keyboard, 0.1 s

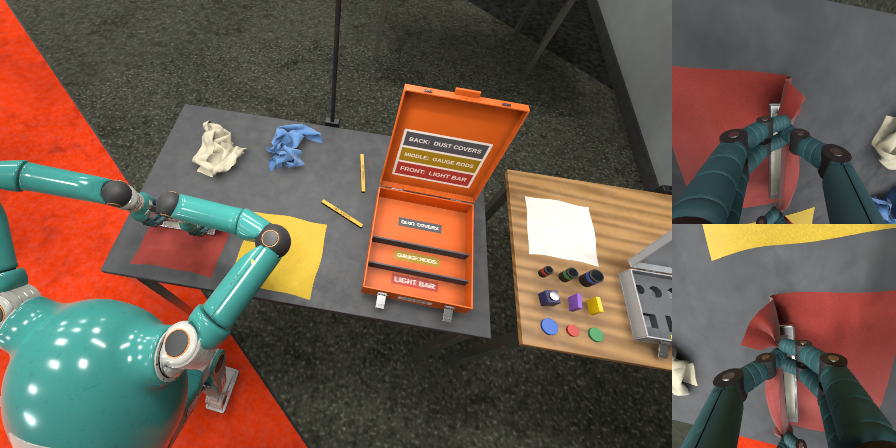R -397 1053 529, 5 97 22, -18 23 -96, 0, tips 0 -5 145, 12 2 147, -12 3 146. L -550 1053 561, 4 97 23, 17 -23 96, 0, tips 0 3 145, 12 -1 145, -12 -3 146. Base. Camera 1124, 4 89 46, 100 -5 0

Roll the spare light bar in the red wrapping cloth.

R> s4 L> a1 s4
